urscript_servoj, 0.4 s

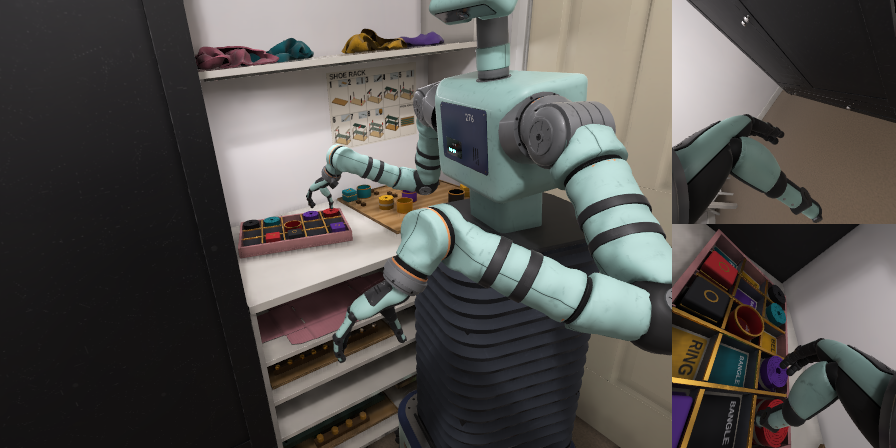R joints -7 26 23 122 40 -106 56, 332 -505 93, -11 -15 -98, 79 -61 1, 58, tips 12 4 105, 18 74 105, 3 74 105. L joints 10 55 -7 130 68 -98 69, 417 310 163, 0 0 -100, -100 0 0, 81, tips 13 10 103, 18 -89 104, 3 -90 105. Torso joints 269. Base. Camera 554 799 590, -18 -90 -40, -97 24 -9
servoj([-0.1160, 0.4608, 0.4064, 2.1282, 0.6981, -1.8562, 0.9772]) # right
rq_move(71) # right
set_thumb([0.012, 0.004, 0.105]) # right
set_index([0.018, 0.074, 0.105]) # right
set_middle([0.003, 0.074, 0.105]) # right
servoj([0.1793, 0.9644, -0.1169, 2.2692, 1.1812, -1.7105, 1.1964]) # left
rq_move(0) # left
set_thumb([0.013, 0.010, 0.103]) # left
set_index([0.018, -0.089, 0.104]) # left
set_middle([0.003, -0.090, 0.105]) # left
set_torso([0.269])
set_base([0.000, 0.000, 0.0000])

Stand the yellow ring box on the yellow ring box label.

servoj([-0.1665, 0.3734, 0.5509, 2.1552, 0.6479, -1.9579, 1.1290]) # right
rq_move(70) # right
set_thumb([0.012, 0.003, 0.105]) # right
set_index([0.018, 0.075, 0.105]) # right
set_middle([0.003, 0.075, 0.105]) # right
servoj([0.1800, 0.9637, -0.1177, 2.2679, 1.1804, -1.7103, 1.1958]) # left
